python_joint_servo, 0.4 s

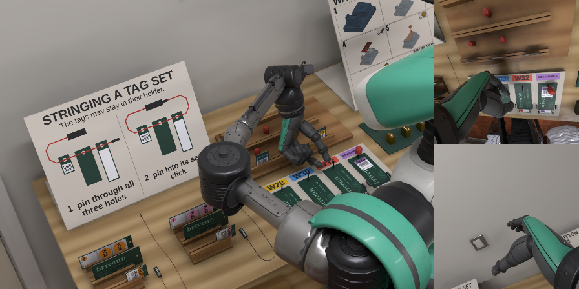R joints 95 83 -41 139 -127 75 -58, 457 -237 1324, 80 49 -34, 59 -75 31, 96, tips 15 -12 123, 21 106 124, 4 106 125, -13 107 122, -28 104 102. L joints 95 3 -93 76 106 -94 88, 366 -112 919, -81 -13 -57, -53 -23 82, 6, tips 15 -31 124, 15 -62 125, 6 -44 74, -10 -40 66, -22 -39 60. Torso joints 236. Camera -266 766 1995, 54 -49 -69, -71 -70 -7
right.servo_j([1.664, 1.445, -0.721, 2.434, -2.224, 1.308, -1.016])
right.gripper.move(0.096)
right.move_thumb(0.015, -0.012, 0.123)
right.move_index(0.021, 0.106, 0.124)
right.move_middle(0.004, 0.106, 0.125)
right.move_ring(-0.013, 0.107, 0.122)
right.move_little(-0.028, 0.104, 0.102)
left.servo_j([1.657, 0.055, -1.622, 1.328, 1.848, -1.642, 1.531])
left.gripper.move(0.006)
left.move_thumb(0.015, -0.031, 0.124)
left.move_index(0.015, -0.062, 0.125)
left.move_middle(0.006, -0.044, 0.074)
left.move_ring(-0.010, -0.040, 0.066)
left.move_little(-0.022, -0.039, 0.060)
torso.move(0.236)

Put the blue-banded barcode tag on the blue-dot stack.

right.servo_j([1.662, 1.448, -0.721, 2.436, -2.225, 1.306, -1.015])
left.servo_j([1.715, 0.191, -1.594, 1.510, 1.725, -1.525, 1.472])
left.gripper.move(0.008)
left.move_thumb(0.015, -0.030, 0.124)
left.move_index(0.015, -0.063, 0.125)
left.move_middle(0.006, -0.043, 0.074)
